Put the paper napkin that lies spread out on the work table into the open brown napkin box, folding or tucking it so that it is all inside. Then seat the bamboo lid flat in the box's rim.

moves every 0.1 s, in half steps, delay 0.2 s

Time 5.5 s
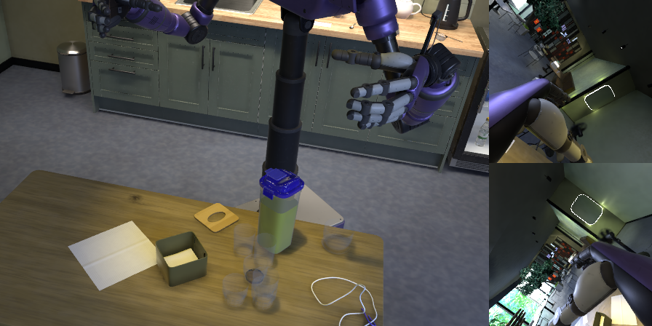C534 R409643690569494428428494431168t526481716i537682718m507683719r478684713l451681680e452710851 L567624541400495492492491599168t526518716i537318718m507317719r478316713l451319680e661712667

hold
Li502500500m501500500r500523502l501506503
Li503500500m502500500r500568488l504547512
Li504500500m503500500r503603442l510596488
Lm503500500r505580414l512599437
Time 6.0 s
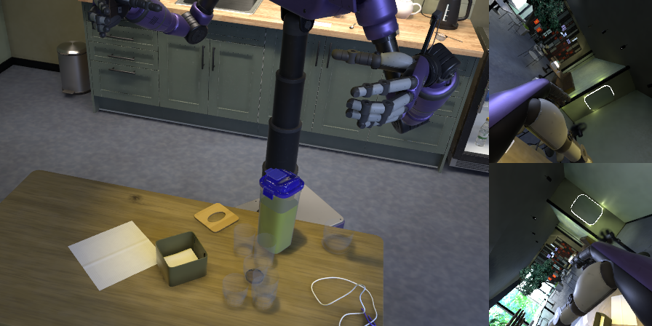C534 R409643690569494428428494431168t526481716i537682718m507683719r478684713l451681680e452710851 L567624541400495492492491599168t526518716i539318718m508317719r478351713l452337688e661712667

Lr503534426l507554421
Lr501504465l501509445
Ll500498485
L501498502t500499501i500503501m500502500r500499496l501498493
L484506500500498497500t500490502i500513501m500510500
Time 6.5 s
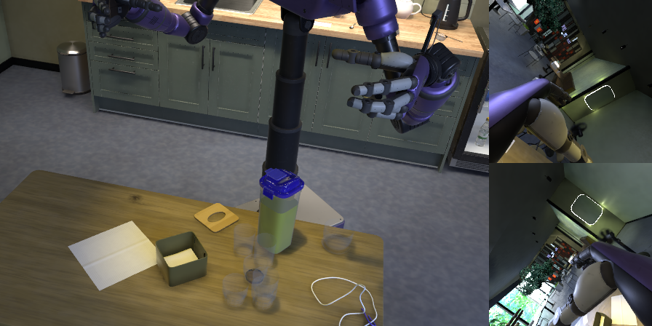C534 R409643690569494428428494431168t526481716i537682718m507683719r478684713l451681680e452710851 L567624541400495492492491599168t526519716i541318718m511317719r482430618l462433609e661712667

L462516497501496492500t500489502i500514501m500512500
L438526495500494487500t500489500i500510499m500512500
L423532492502494483500t500490500i500510500m500512500
L414536494504492482500t500490500i500512500m500512500
L411538493504492482500t500488500i500512500m500512500
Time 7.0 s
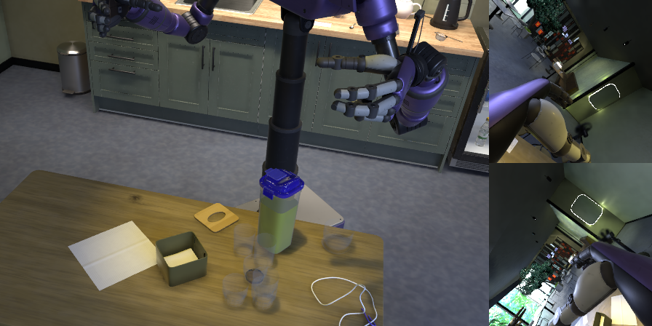C534 R409643690569494428427494431168t526481716i537682718m507683719r478684713l451681680e452710852 L554630539401504488488491599142t527503718i541336719m511334719r482429616l463431605e657713663

L411538493502492480500t500490500i500504500m500512500
R502498503 L410538492501492479500t500490500i500505500m500505500
L408538493504492479500t500497500m500504500
L407538492504492479500t500497500
L407538492502492480500t500498500m500503500r500500499l500500499
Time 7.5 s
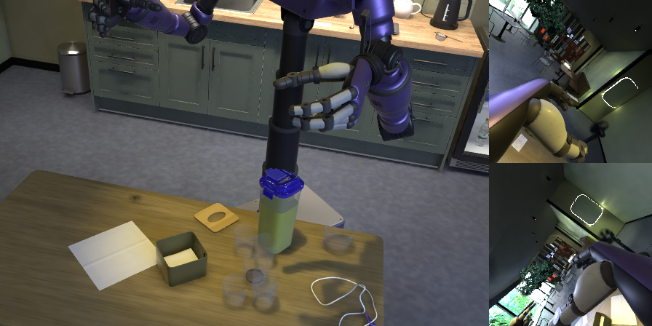C534 R409643690569494428427494431168t526481716i537682718m507683719r478684713l451681680e452710852 L528642536404522480478491597113t527488718i541349719m511348719r482429616l463431605e643715652

L407538492502494480500t500501500m500501500r501500500
L405538493504494479500t500497500i500502500m500502500e411490432
L405536493504494479500t500499500i501500500m500499500r500500501l501500500
L408538493504494479500
L407540494502496480500i500499500
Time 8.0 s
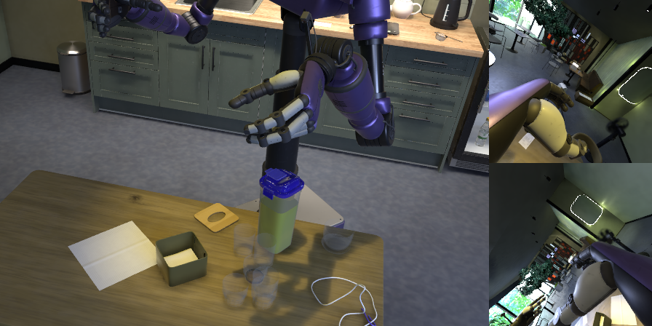C534 R409643690569494428427494432168t526481716i537682718m507683719r478684713l451681680e452710852 L502655532412539473468494595108t527486718i541351719m511351719r483430615l463431604e622715639

L405540496504496479500e403482454
L408542499505496481500e400478456
L410544505507496479500e397478466
L411550509508496478500e398476473
L413550515508496478500e397474479
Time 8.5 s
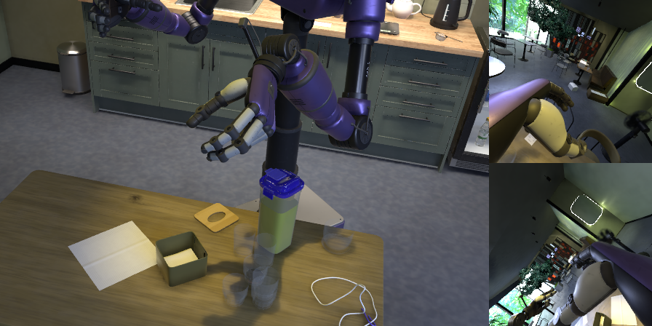C534 R409643690569494428427494432168t526481716i537682718m507683719r478684713l451681680e452710852 L477668531424557469461497592109t527486718i541350719m511350719r483430616l463431604e598712630

L415552521508498478500e396472485
L419554526510498477500e397470489
L422556530511498476500e398468493
L426560535511498476500e400466499
L427560540514498476500e401464504
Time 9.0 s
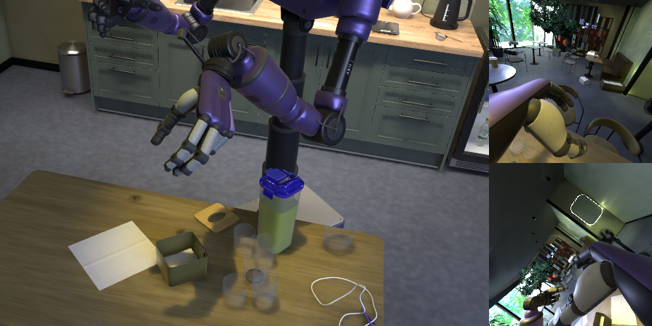C534 R409643690569494428427494432168t526481716i537682718m507683719r478684713l451681680e452710852 L454685537441575471456499590109t527486718i541350719m511350719r483430616l463431604e573705628

L428560541516498478500
L430560540514500476500
L431560541513500477500
L431560541513498477500
L431562541513498477500
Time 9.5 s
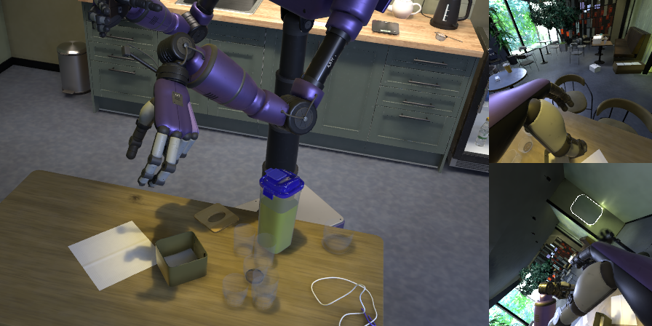C534 R409643690569494428427494432168t526481716i537682718m507683719r478684713l451681680e452710852 L435704548462590480452499588109t527486718i541350719m511350719r483430616l463431604e549697632

L428562541514498479500e399428513
R501498502 L434558539512498480500e408418499
L442552536511500481500e414412494
L451546531512500486500e415412505
L459538525510500490500
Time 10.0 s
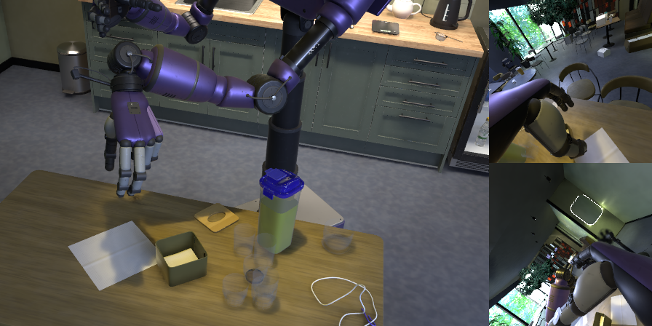C534 R409643690569494428427494432168t526481716i537682718m507683719r478684713l451681680e452710852 L417722559486598490448501585109t527486718i541350719m511350719r483430616l463431604e525679635

L464532526509502493500e430416511
L470528523506502495500e434408503
L480520516505500496500e444408506
L486510511e451420508
L481498512504504505500e449418512
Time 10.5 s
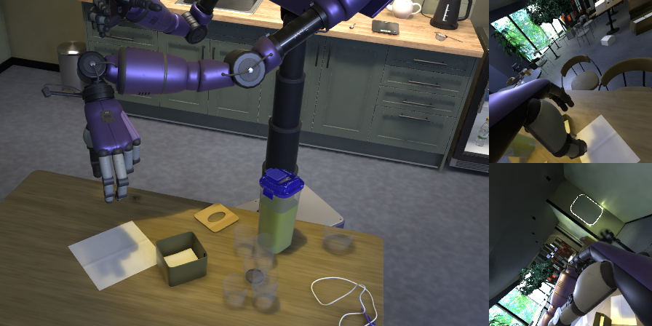C534 R409643690569494428427494432168t526482716i537682718m507683719r478684713l451681680e452710852 L407732565499600497446502584109t527486718i541350719m511350719r483430616l463431604e508659637

L478490514504504505500e441402518
L490494513504502502500
L505496509501500502500
hold
hold
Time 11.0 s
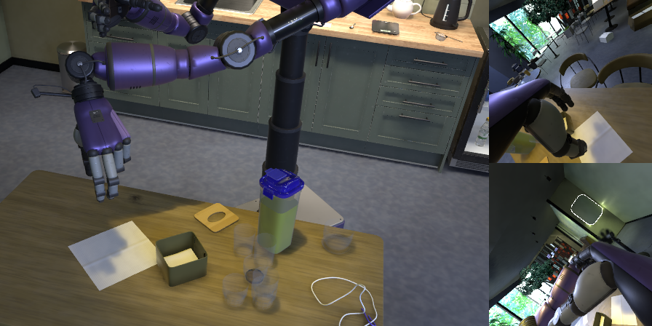C534 R409643691569493428427494431168t526481716i537682718m507683719r478684713l451681680e452710852 L401733567500600500447500585109t527486718i541350719m511350719r483430616l463431604e502648640

hold
R501500502 L503488508
R501506502e486502483 L495484509e467448516
R502514503e485512484 L490484510e465454517
R502524503e486522483 L492492509e464462518
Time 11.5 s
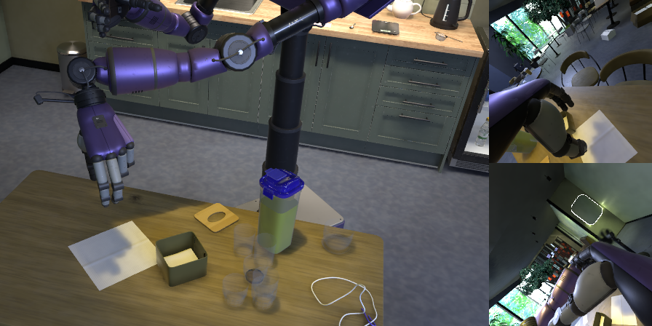C534 R409643690569494428428494431168t526481716i537682718m507683719r478684713l451681680e451711852 L404737567501600500446500584109t527486718i541350719m511350719r483430616l463431604e503651639

R501532502e486530483 L492504509e464470518
R503540500e488536484 L493516508e462474517
R503546500e492538483 L495524507e461470518
R504544502e494536482 L498524507e461468518
R504538502e491534482 L502520506e464470516
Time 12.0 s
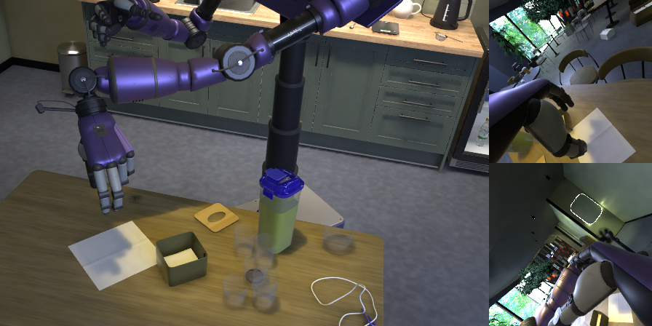C534 R409654690569494428428494431168t526481716i537682718m507683719r478684713l451681680e451720853 L404746567500600500447500585109t527486718i541350719m511350719r483430616l463431604e502660640

R502536503e488532481 L509524508e467474513
R501532502e485530481 L513522507498500501500e470480513
R503534500e484534482 L514526505e471484512
R503538500e485536484 L508530507e470486511
R501542502e489538483 L505528506e469484512
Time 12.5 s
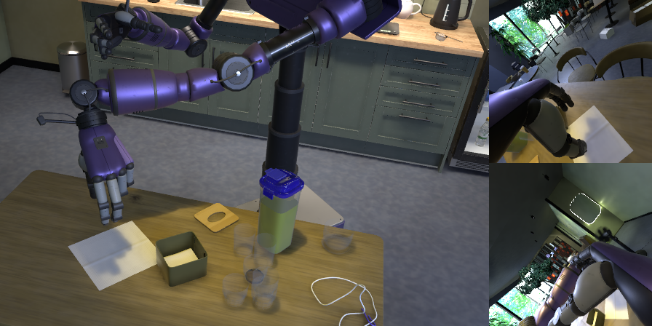C534 R409664690569493428428494431168t526481716i537682718m507683719r478684713l451681680e451730853 L404757567501600500446500584109t527486718i541350719m511350719r483430616l463431604e502670641

R502542503e491538482 L505526506e469480512
R502538503e489536483 L506524508e469482509
R503536500e488536481 L508522507e471484508
R503538500e488536481 L509528505e470482511
R503538500e489536483 L507528505e469482509
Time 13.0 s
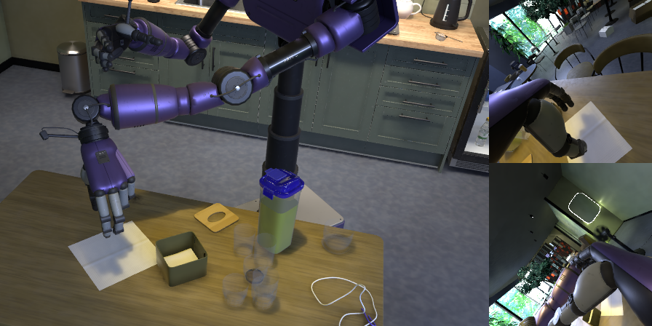C534 R409676690569493428428494431168t526481716i537682718m507683719r478684713l451681680e450741854 L404769567501600500446500584109t527486718i541350719m511350719r483430616l463431604e502682641

R502536503e489536483 L505522506e469482509
R502536503e489536483 L508522504e469482509
R502536503e488534484 L508524507e469482509
R501534502e488532484 L507524505e471482508
R501530502e486532483 L507522505498500501500e469480506
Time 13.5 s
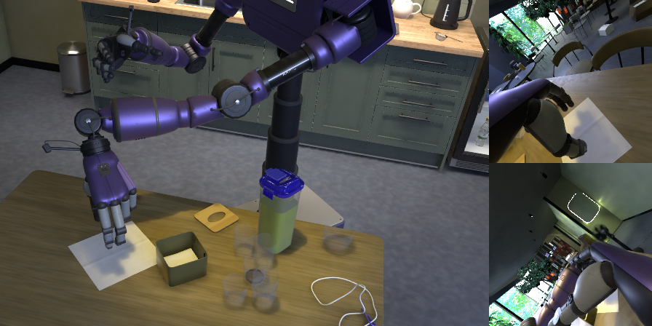C534 R410687690569494428428494431168t526481716i537682718m507683719r478684713l451681680e450751854 L404780567500600500446500584109t527486718i541350719m511350719r483430616l463431604e502694641

R503534500e486536483 L507524505e469484506
R503540500e489538483 L508530504e469488509
R501538502e492538483 L508532504e471490508
R501534502e489536483 L507528505e472490507
R502534503e488536484 L505526503e471488505
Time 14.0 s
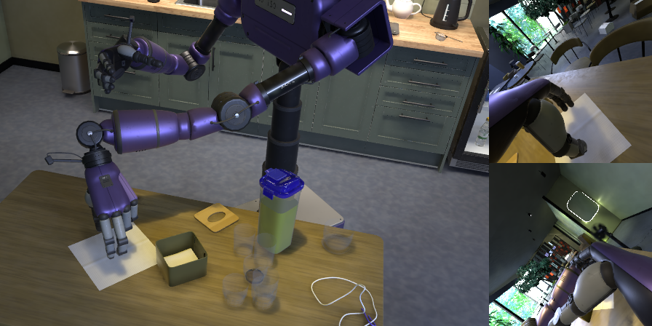C534 R409698690569494428428494431168t526481716i537682718m507683719r478684713l451681680e449762855 L404791567501600500446500584109t527486718i541350719m511350719r483430616l463431604e502706641

R502532503e486536485 L505524503e471492505
R501526502e482534484 L507516502e472496504
R503514500e484522482 L505508503e472480504
Re488506484 Le471456505
hold
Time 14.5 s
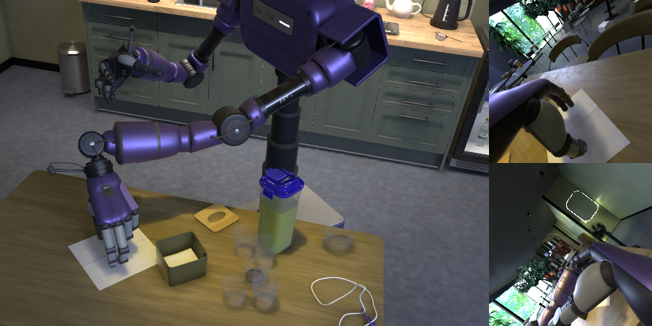C534 R409706690569493428428494431168t526481716i537682718m507683719r478684713l451681680e448771855 L405799567501600500446500584109t527486718i541350719m511350719r483430616l463431604e503719641

hold
hold
hold
hold
L510502500
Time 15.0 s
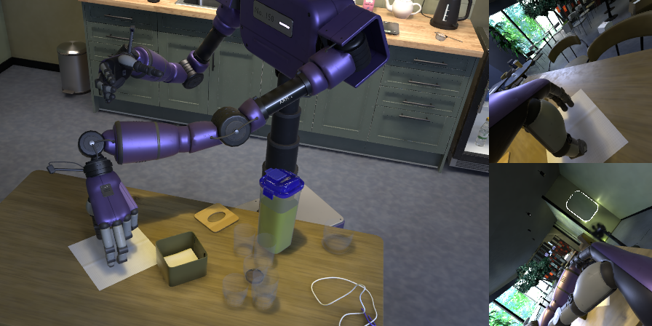C534 R409705690569494428428494431168t526481716i537682718m507683719r478684713l451681680e447771855 L404798567500600500446500584109t527486718i541350719m511350719r483430616l463431604e502719641

L512510499
L512508499
hold
hold
L508498504
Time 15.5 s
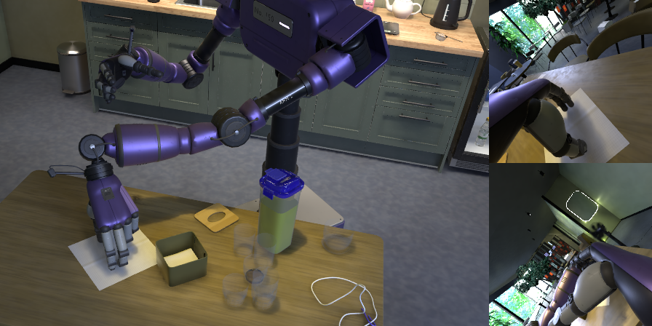C534 R409705690569494428428494431168t526481716i537682718m507683719r478684713l451681680e447771855 L405800566500600500446500584109t527486718i541350719m511350719r483430616l463431604e503719641

hold
L507500502
L508498504
hold
L510498503
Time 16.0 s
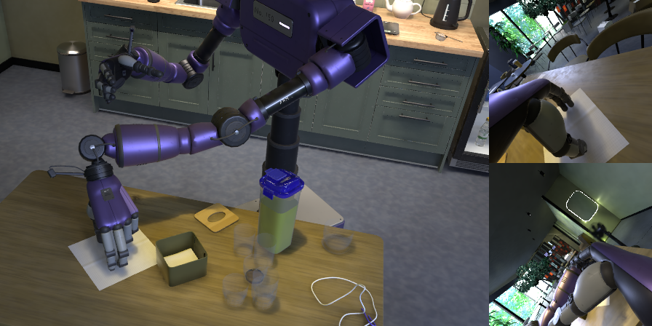C534 R410705690569493428428494431168t526481716i537682718m507683719r478684713l451681680e447771855 L404801566500600500446500584109t527486718i541350719m511350719r483430616l463431604e502719641

hold
hold
hold
L508496504
L508498504
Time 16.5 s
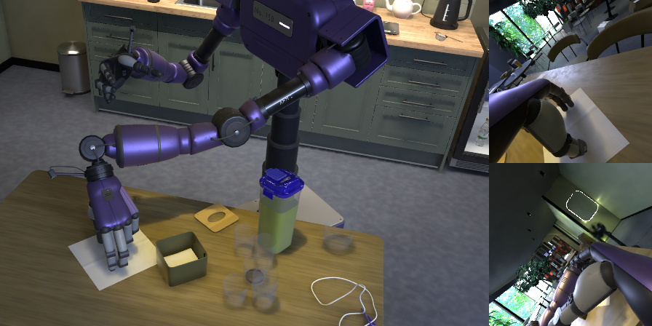C534 R410705690569494428428494431168t526481716i537682718m507683719r478684713l451681680e447771855 L405801566500600500446500584109t527486718i541350719m511350719r483430616l463431604e503719641

hold
L510498503
L510500503
hold
Lt499501499
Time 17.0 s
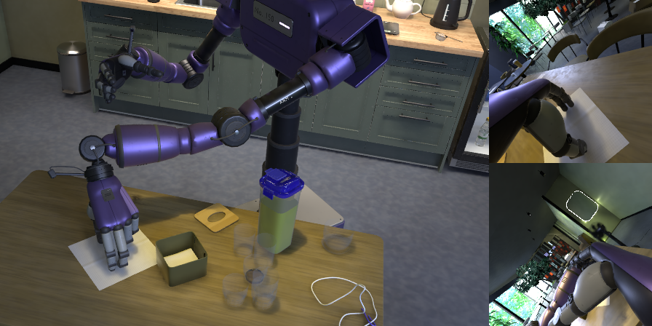C534 R410705691569494428428494431168t526481716i537682718m507683719r478684713l451681680e447771855 L405801566500600500446500584110t527486718i541350719m511350719r483430616l463431604e502719641

hold
hold
hold
Lt500493500i500505500m500505500
hold
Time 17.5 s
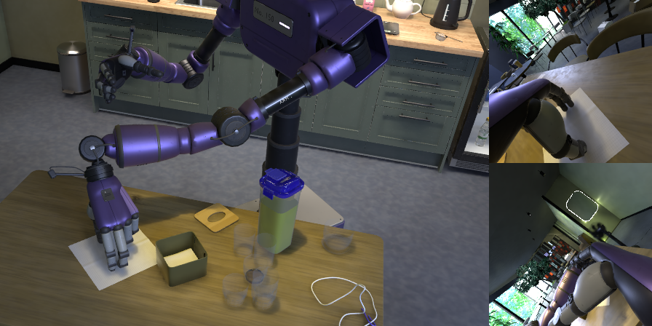C534 R410705690569494428428494431168t526481716i537682718m507683719r478684713l451681680e447771855 L405801566500600499446501584110t526487717i541350719m511350719r483430616l463431604e502719641

L510500503t500493501i500505500
Lt500494501i500505500m500505501
Li500505500m500505500
Lt500496500i500505500m500505500
Lt500496500i500505500m500505500
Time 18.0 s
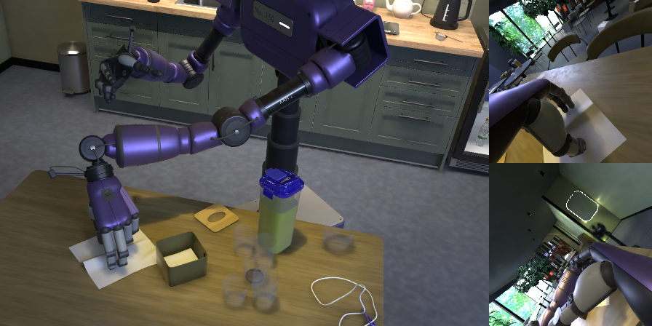C534 R410705691569494428428494431168t526481716i537682718m507683719r478684713l451681680e447771855 L405801566500600500446500584096t526481718i541358719m511357719r483430616l463431604e502719641

Li500505500m500505500
L504498505i500505500m500505500
L499496506i500505500m500505500
L494494505i499505500m500505500
L488490504t496498499i499505500m500505500
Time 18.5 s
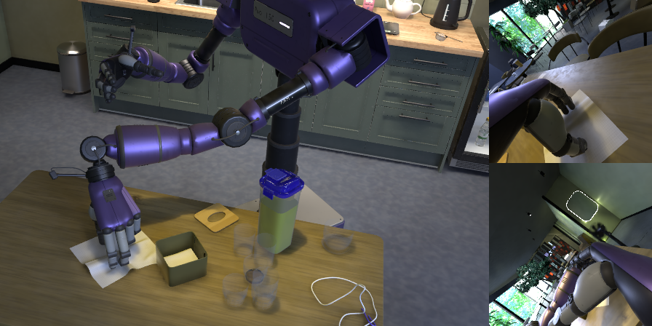C534 R410705691569493428428494431168t526481716i537682718m507683719r478684713l451681680e447771855 L407801566501600501445500584092t530484718i543365719m511365719r483430616l463431604e503720640

L482482506t495498500i498504501m500504501
L473474508i498502501m500504500
L463466511t493494500i499501501m500504500
R499502496 L502502499500500500500t491494500i499501501m500504500
L494502499498502501500i499500502m500504500
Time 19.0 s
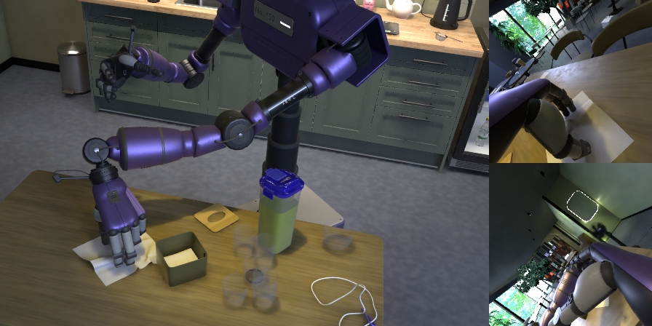C534 R410705691569493428428494431168t526481716i537682718m507683719r478684713l451681680e448771855 L412802565504600502444500583091t535493717i543377717m511373719r483430616l463431604e505722639

Lt491492501i499498503m500503501
L456500499495506504500i500495503m500503501
Lt493495501i500493505m500501502
L490504497499500498500i501491505m500500502
L487504500t496493500i501491505m500500503
